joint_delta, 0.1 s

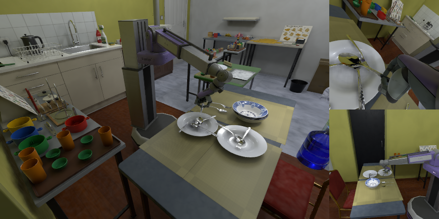R joints 29 77 231 -24 -102 144, 564 -380 74, 7 -7 -100, -98 -17 -5, 0, tips 17 37 104, 19 56 103, 7 33 70, -8 29 64, -17 31 57. Torso joints 693. Base. Camera 763 -1248 609, -40 75 -53, 89 46 -3

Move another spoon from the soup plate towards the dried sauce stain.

R500500500500500500501t501507495i501493495m500500500r500500499l501500501 B531493499
